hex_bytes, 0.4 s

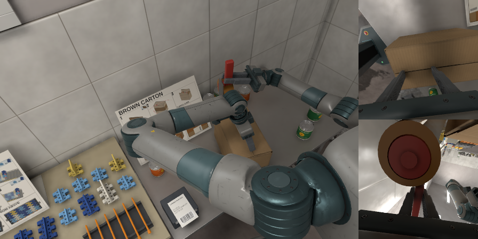R 129 745 858, -94 -26 -21, 21 4 -98, 22. L 197 883 621, 29 96 7, -22 0 97, 80. Base. Camera 1077, -8 76 65, 99 10 0

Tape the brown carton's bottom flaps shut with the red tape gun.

6A47FF85A800800800FFF800800800800800800608800800800
